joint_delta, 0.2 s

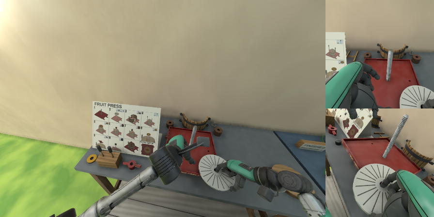R joints -36 21 27 131 62 -70 -25, 278 -287 92, -7 24 -97, 93 36 2, 37, tips 14 13 124, 14 85 125, 6 45 63, -10 43 56, -22 41 51. L joints 23 11 -60 126 -3 -85 84, 345 -130 214, 6 -57 -82, -99 -11 0, 44, tips 15 -6 125, 15 -87 125, 6 -43 74, -10 -40 66, -22 -39 60. Torso joints 351. Base. Camera 103 -6 623, 80 -5 -60, -6 -100 0

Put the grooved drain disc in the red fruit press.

R499499501501501501499485t501527495i503474496m500500500r500500500l501499500 L501469436432465513492499t500499500i500500500m500500500r500500500l500500500
